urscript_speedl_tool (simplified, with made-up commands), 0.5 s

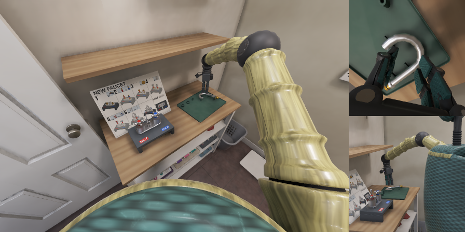R 256 541 834, 8 99 -10, 27 8 96, 44. Base. Head 3 46. Camera 615, 0 72 70, 100 0 0

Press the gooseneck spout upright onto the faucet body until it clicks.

speedl(in_tool([-0.018, 0.034, 0.011, 0.04, -0.05, 0.39]), a=5)
rq_move(155)
set_base([0.000, 0.000, 0.000])
set_head([0.00, 0.00])
